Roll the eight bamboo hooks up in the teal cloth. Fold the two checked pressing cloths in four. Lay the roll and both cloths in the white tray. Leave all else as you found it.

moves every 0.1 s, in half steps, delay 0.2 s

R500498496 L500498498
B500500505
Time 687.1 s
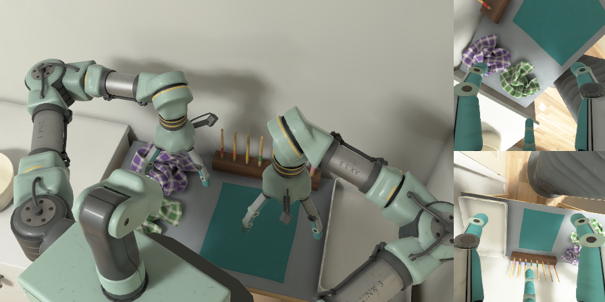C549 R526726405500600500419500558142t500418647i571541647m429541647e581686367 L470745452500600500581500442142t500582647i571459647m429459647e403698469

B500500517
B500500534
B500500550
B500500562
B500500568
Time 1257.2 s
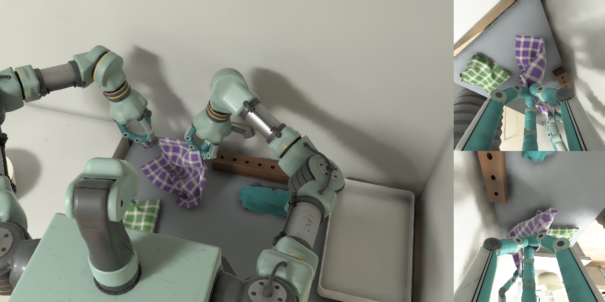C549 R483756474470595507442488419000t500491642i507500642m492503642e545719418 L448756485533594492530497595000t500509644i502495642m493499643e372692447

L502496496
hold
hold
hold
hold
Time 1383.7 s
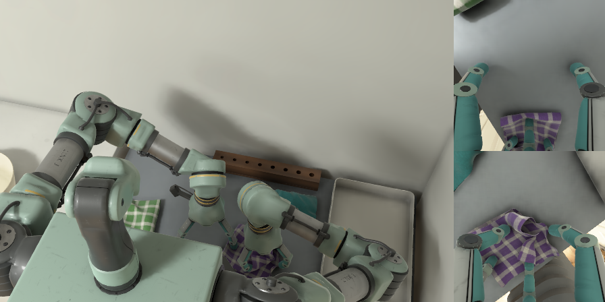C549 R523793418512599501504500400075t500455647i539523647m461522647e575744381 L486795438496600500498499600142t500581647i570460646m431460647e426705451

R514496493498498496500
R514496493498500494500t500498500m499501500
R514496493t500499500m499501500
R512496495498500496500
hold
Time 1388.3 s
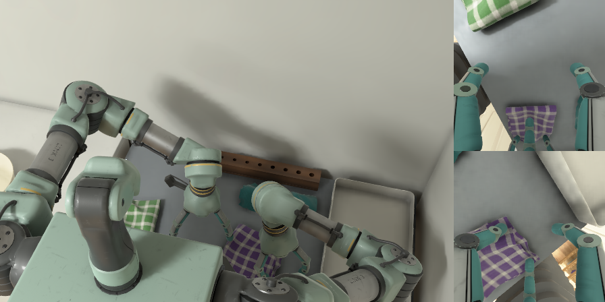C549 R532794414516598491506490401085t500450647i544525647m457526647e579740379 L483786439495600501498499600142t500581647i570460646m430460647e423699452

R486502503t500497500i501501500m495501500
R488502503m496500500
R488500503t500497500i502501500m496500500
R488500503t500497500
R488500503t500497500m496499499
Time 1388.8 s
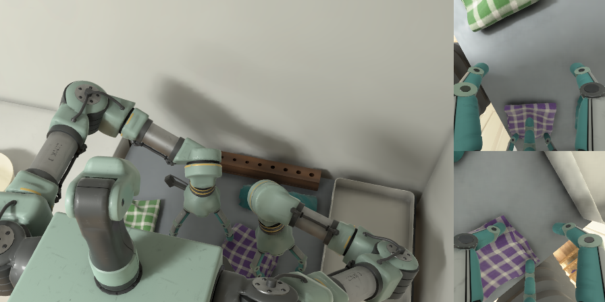C549 R530794415516598491506490401090t500447646i545526647m454528647e578740381 L483786439495600501498499600142t500581647i570460646m430460647e423699452

R488500503
R488500501
R490500502
hold
Rm500500501
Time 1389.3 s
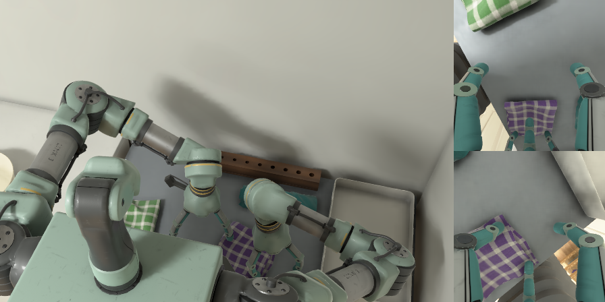C549 R528794416516598491506490401094t500445646i546527647m451527646e577740382 L483786439495600501498499600142t500581647i570460646m430460647e423699452

hold
Rt500500501
Rm501500501
R498496498m501500500e494506498 L498494500e502492500
R498486498i499499500e494494498 L498482500e502480500
R498466498t500504500i494496500m506497500e494476498 L498462500e502462500
R498446498t500509499i489494499m511494499e498452504 L498444498e500448500
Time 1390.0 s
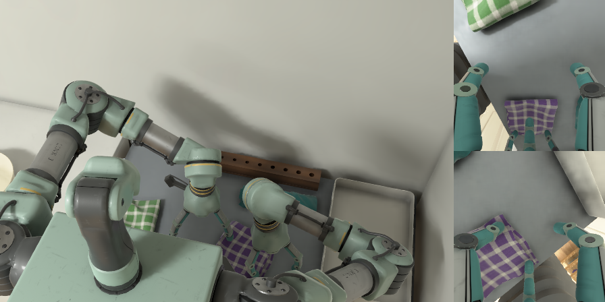C549 R528793416516598491506490401093t500445647i546527647m452527647e576740382 L483786439495600501498499600142t500581647i570460646m430460647e423698452

R496432498t500500499i502501500m500501500e500438506 L498434496e498440500
R496432498e500436506 L496432496e498440500
R498434498m494503500e500438504 L496436498e498442500
R498442498e498446500 L498442500e500446500
R498448498500498500500e496452498 L498448500e500450500
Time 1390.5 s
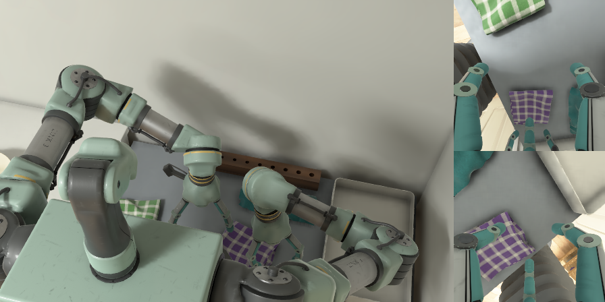C549 R527781416516598491506490401090t500447646i545526647m454527647e576729383 L483773439495600501498499600142t500581647i570460646m430460647e423686452

R498458498e492462494 L498460498e502460500
L498476498
hold
hold
hold
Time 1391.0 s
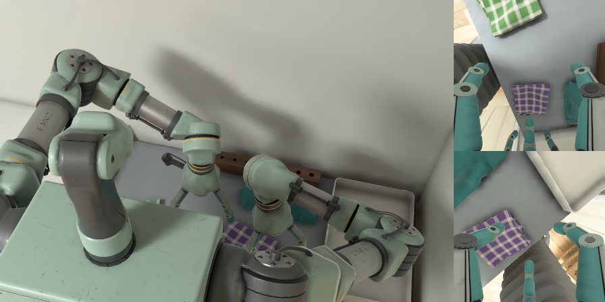C549 R528774416516598491507490401092t500446646i546526647m453527646e576721382 L483766439495600501498499600142t500581647i570460646m430460647e423678452

hold
hold
R498496500500502500500 L494494500
R497494512502514500500 L483494513500500498500
R499492526504526500500 L473494531500500496500
R498490536506536500500 L462494544500502494500
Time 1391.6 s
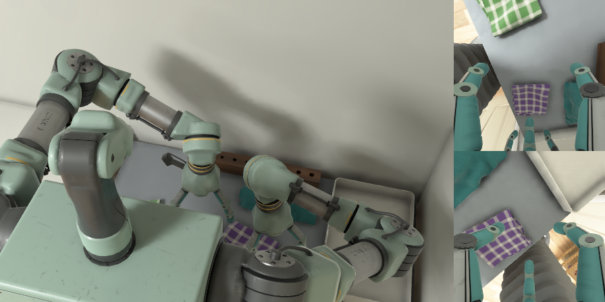C549 R528774416516598491505490401092t500446646i546526647m453527646e576721382 L482766439495600501498499600142t500581647i570460646m430460647e422678452

R500490540506538502500 L460494548498502494500
R500490542506540502500 L458494548498502494500
R502492542506540502500 L458494548
R502494542506540502500 L458496548500500494500
R504494542506540502500 L458496548500500494500
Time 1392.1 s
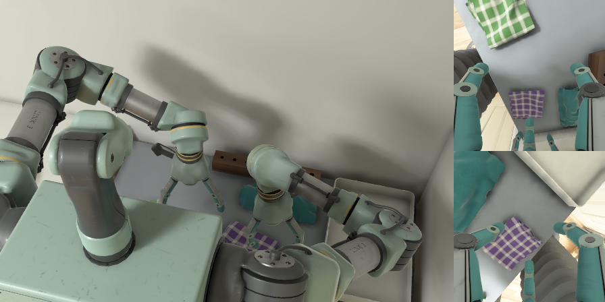C549 R528773425512599491479493402092t500446646i546526647m453527646e575719385 L475765449499600500499500600142t500581647i570460646m430460647e411677454

R502496542506540502500 L458496548500502494500
R502496542506540502500e485504515 L458496548498502494500
R502496544506540502500e483506515 L458496548
R504496544506540500500t500501500i499500500m501500500 L460498548498502494500
R504498544506540500500t500505500i494497500m506497500 L460498548
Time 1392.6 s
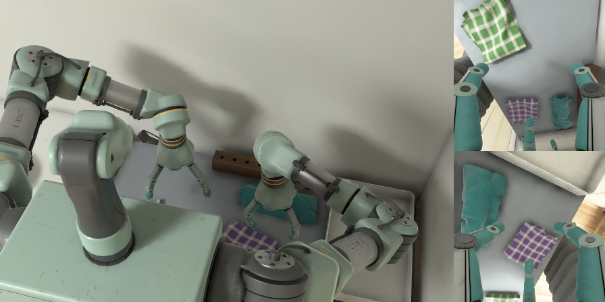C549 R529773433508599491455496411092t500446646i546526647m453527646e573719388 L468765458503600499500501600142t500581647i570460646m430460647e401677454

R504498544508540500500t500503500i498499500m503499500 L458498548500502494500
R504502544508540502500t500508500i491495499m509495499 L458500546
R506504544506540502500t500502500i499499500m502499500 L458500546500500494500
R506506544506540502500t500505500i493496500m507496500 L458502546498500494500
R504508546506538502500t500501500i500500501m500500501 L458504546
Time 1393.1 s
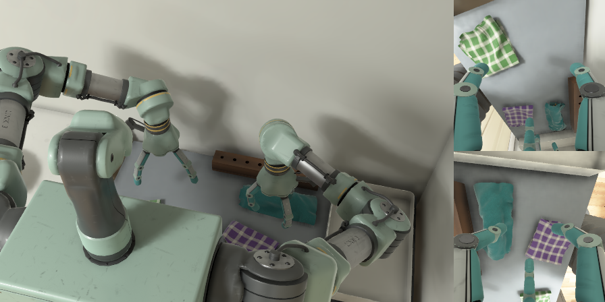C549 R530774443504600494429499429077t500453646i540523646m460523646e570719391 L459765470507600499501501600142t500581647i570460646m430460647e392678453

R504512546506538502500i501500500 L458504546500502496500
R506514548506540502500t500501500i500500499m501500500 L458506546500502494500
R506516548506540502500i500500499m500500499 L458506546500502494500
R506516548508540500500t500503500i498499500m502499500 L458508546
R506518546508540500500t500505500i494497500m506496500e465516518 L458508546500502496500
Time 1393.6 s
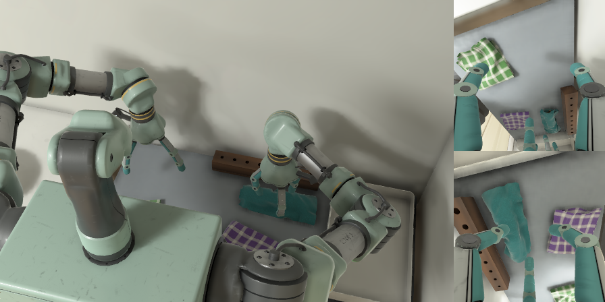C549 R531776454501600496412499452074t500455646i538522646m462522646e566720395 L450767480511599498502502600142t500581647i570460646m430460647e386680451

R506518544506538500500t500502500i499500500m501499500 L460508542500502494500
R505512530504528502500 L471504531
R501506516t500499500 L485500515500500498500
hold
R500498498
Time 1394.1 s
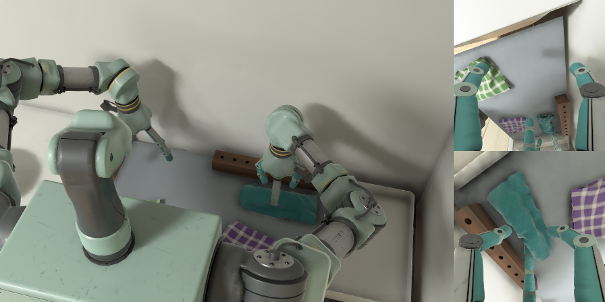C549 R532780462500600499404500473069t500457646i537522646m463521646e561722398 L443769488514599497503502600142t500581647i570460646m430460647e383682450

hold
hold
hold
hold
L502498496
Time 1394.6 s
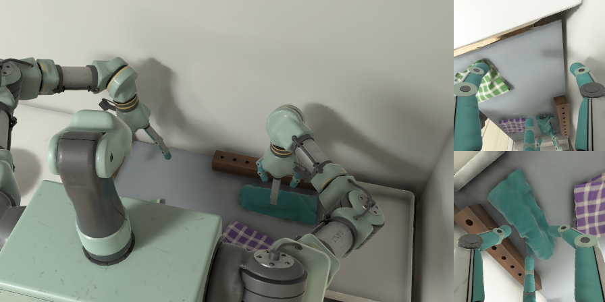C549 R532780462500600500404500474070t500457646i537522646m463521646e561722398 L443769488514599497503502600142t500581647i570460646m430460647e383682451

R502498496
hold
hold
R500496498
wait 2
R496506502t500497500i502501500m498501500
R494516506t500495500i504502500m496502500
R492524508m496502500
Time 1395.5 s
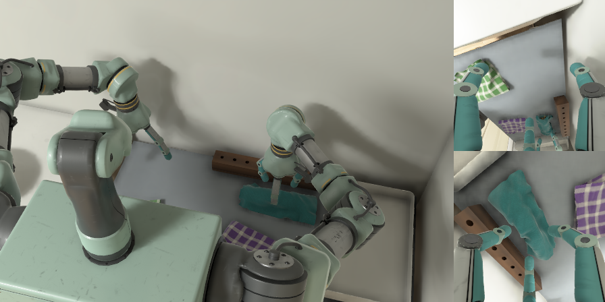C549 R532780462500600500404500474071t500457646i538522646m463521646e561722397 L444769488514599497503502600142t500581647i570460646m430460647e383682451

R492524510t500497500i503502500m496502500
R494522508t500497500i503502500m497502500
R494522506
R496522502
R498522498m499501500
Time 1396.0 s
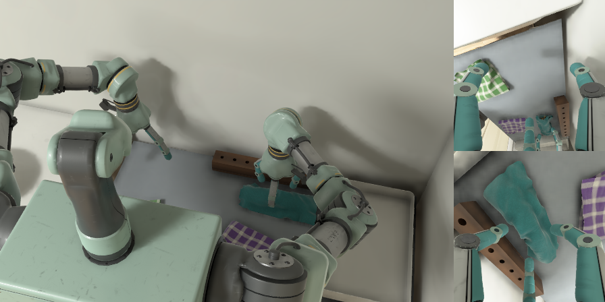C549 R531786465500600500404500474082t500451646i542525646m458524646e557724399 L444769488514599497503502600142t500581647i570460646m430460647e383682451

R498520498
R498520498
R498518498
R500516496
R500510498
